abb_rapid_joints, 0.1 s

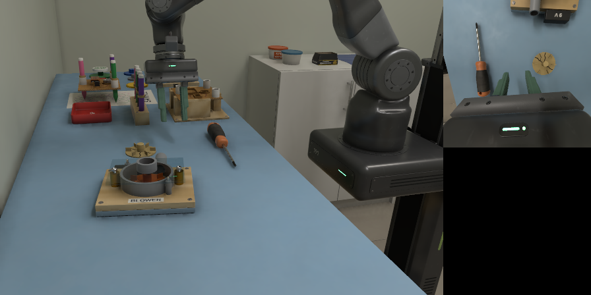R joints 6 39 83 19 62 74, 548 -48 892, -1 29 -96, 100 0 -1, 35. Torso joints 409. Base. Camera 682 799 1172, -26 -89 -38, -96 27 3
MoveAbsJ [5.9,38.6,83.2,19.1,61.8,74.3], vmax, fine, tool0;
g_MoveTo 34.9;
Set_torso [409.3];
Set_base [0.0,0.0,0.0];

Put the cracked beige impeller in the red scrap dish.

MoveAbsJ [-0.2,41.5,78.0,7.8,60.5,86.0], vmax, fine, tool0;
Set_base [0.0,0.2,0.0];
